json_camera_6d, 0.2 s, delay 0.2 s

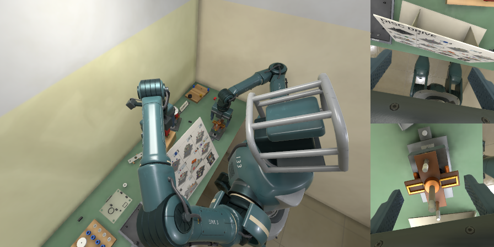R 206 -13 1059, 1 60 80, 84 43 -33, 88. L -84 41 629, 1 60 80, 55 -67 49, 110. Base. Camera 958, -1 -60 -80
{"right": {"position": [0.206, -0.013, 1.059], "rotation": [0.544, -0.674, 0.500, 0.839, 0.429, -0.334], "gripper": 0.088}, "left": {"position": [-0.084, 0.041, 0.629], "rotation": [-0.836, -0.432, 0.338, 0.548, -0.674, 0.495], "gripper": 0.110}, "base": [0.000, 0.000, 0.000]}

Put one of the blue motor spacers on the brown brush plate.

{"right": {"position": [0.205, -0.020, 1.049], "rotation": [0.544, -0.675, 0.499, 0.839, 0.429, -0.335], "gripper": 0.088}, "left": {"position": [-0.084, 0.041, 0.629], "rotation": [-0.836, -0.432, 0.338, 0.548, -0.674, 0.495], "gripper": 0.110}, "base": [0.000, 0.000, 0.000]}
